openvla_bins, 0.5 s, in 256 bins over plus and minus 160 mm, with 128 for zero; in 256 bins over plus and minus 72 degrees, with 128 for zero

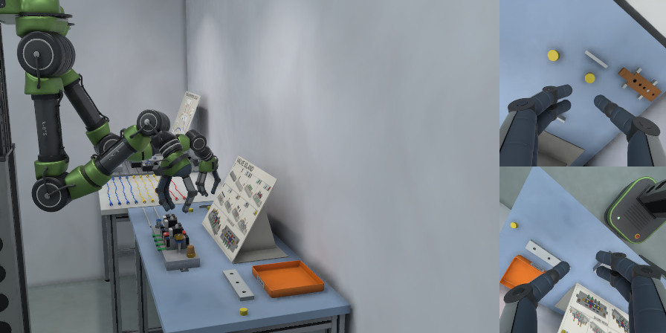R -200 108 1481, 0 98 21, -88 -10 46, 35, tips 0 -26 146, 12 26 146, -12 26 147. L -172 105 2253, -1 98 19, 69 -13 71, 30, tips 0 24 145, 12 -22 147, -12 -23 146. Base. Camera 1453, 0 -98 -21

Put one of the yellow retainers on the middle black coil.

128 128 128 128 128 128 71 128 128 128 128 128 128 128 128 128 130 141 138 128 127 129 60 128 128 128 128 128 128 128 128 128 128 128 128
